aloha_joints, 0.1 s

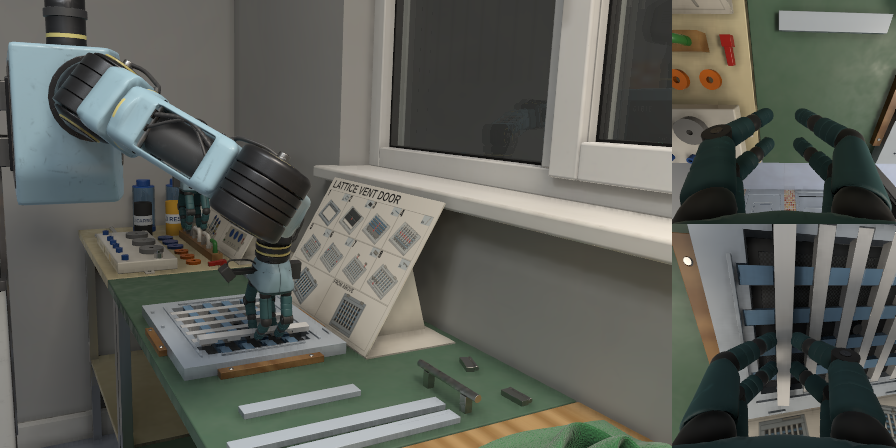R joints 53 56 -84 124 63 -72 -23, 342 -141 41, -1 17 -99, -1 99 17, 11, tips 19 -13 131, 19 14 131, -19 13 131, -19 -14 131. L joints 86 92 -100 125 -98 79 -57, 353 374 136, 0 0 -100, 0 -100 0, 21, tips 19 19 131, 19 -19 131, -19 -19 131, -19 19 131. Torso joints 687. Base. Camera -47 -1134 421, 46 87 -18, 89 -46 3
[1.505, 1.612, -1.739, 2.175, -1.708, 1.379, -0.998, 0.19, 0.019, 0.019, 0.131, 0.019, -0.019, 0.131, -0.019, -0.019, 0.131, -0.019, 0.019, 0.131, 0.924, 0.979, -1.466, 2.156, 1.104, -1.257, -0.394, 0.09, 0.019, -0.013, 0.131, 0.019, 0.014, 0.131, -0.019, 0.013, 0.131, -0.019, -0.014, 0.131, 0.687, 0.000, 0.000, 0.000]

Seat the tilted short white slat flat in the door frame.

[1.505, 1.612, -1.739, 2.176, -1.708, 1.379, -0.998, 0.19, 0.019, 0.019, 0.131, 0.019, -0.019, 0.131, -0.019, -0.019, 0.131, -0.019, 0.018, 0.131, 0.919, 0.982, -1.468, 2.152, 1.101, -1.247, -0.400, 0.00, 0.019, -0.002, 0.127, 0.019, -0.002, 0.124, -0.019, -0.004, 0.123, -0.019, 0.002, 0.124, 0.687, 0.000, 0.000, 0.000]
